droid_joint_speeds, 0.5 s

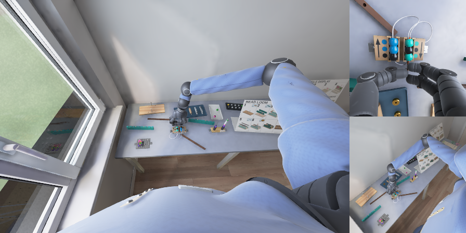R joints 81 32 -111 104 -58 -10 71, 675 -75 29, -1 17 -99, 5 98 17, 0, tips 0 -11 158, 15 8 160, -15 7 159. Torso joints 718. Camera 132 -12 844, 61 -5 -79, -9 -100 0

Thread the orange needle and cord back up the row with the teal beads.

[0.00, -0.01, 0.01, -0.03, 0.00, 0.02, -0.02, 1.00, 0.000, 0.000, 0.000, 0.000, 0.000, 0.000, 0.000, -0.003, 0.000, 0.000]
